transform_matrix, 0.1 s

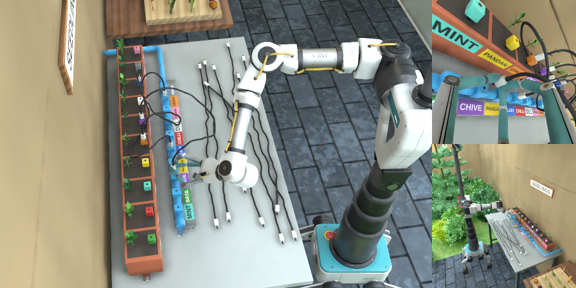R 720 -54 901, 79 -43 -43, -25 -88 40, 10, tips 0 -14 198, -6 7 193, -10 4 198. Base. Camera 576 955 2294, 0 -62 -78, -100 0 0
matrix: 0.554 -0.250 0.794 0.720 0.213 -0.880 -0.425 -0.054 0.805 0.405 -0.434 0.901; gripper: 0.010; thumb: 0.000 -0.014 0.198; index: -0.006 0.007 0.193; middle: -0.010 0.004 0.198
base: 0.000 0.000 0.000

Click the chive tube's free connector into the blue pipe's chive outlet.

matrix: 0.554 -0.250 0.794 0.720 0.213 -0.879 -0.426 -0.054 0.805 0.405 -0.434 0.902; gripper: 0.042; thumb: 0.000 0.017 0.185; index: -0.027 -0.015 0.177; middle: 0.030 -0.016 0.174
